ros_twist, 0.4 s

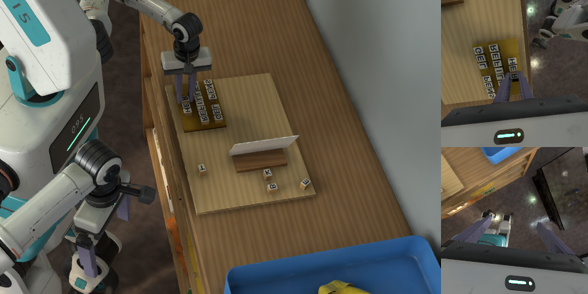R 316 -197 310, 0 0 -100, 0 -100 0, 128. L 213 440 50, 0 0 -100, -82 -57 0, 21. Base. Camera 706 -800 1507, -18 60 -78, 93 37 7

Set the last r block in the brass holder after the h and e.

right_twist: {linear: {x: 0.000, y: 0.000, z: 0.000}, angular: {x: 0.00, y: 0.00, z: 0.00}}
right_gripper: {position: 0.128}
left_twist: {linear: {x: 0.000, y: 0.000, z: -0.016}, angular: {x: 0.00, y: 0.00, z: 0.00}}
left_gripper: {position: 0.036}
cmd_vel: {linear: {x: 0.000, y: 0.000}, angular: {z: 0.000}}
